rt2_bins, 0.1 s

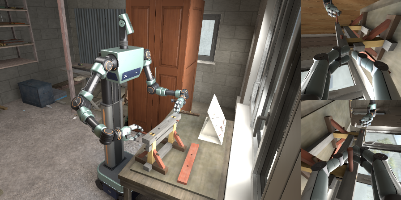R 457 -335 245, 26 93 -25, -1 26 97, 6, tips 0 -13 145, 12 10 147, -12 10 147. L 507 67 239, 16 -95 -26, -1 26 -97, 3, tips 0 10 146, 12 -10 147, -12 -10 146. Base. Camera 1072 -1170 915, -50 77 -40, 83 56 3

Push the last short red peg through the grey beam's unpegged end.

0 130 128 128 128 128 128 255 128 128 128 128 128 128 128 128 128 128 128 128 128 128 128 249 128 128 128 128 128 128 128 128 128 128 128 128
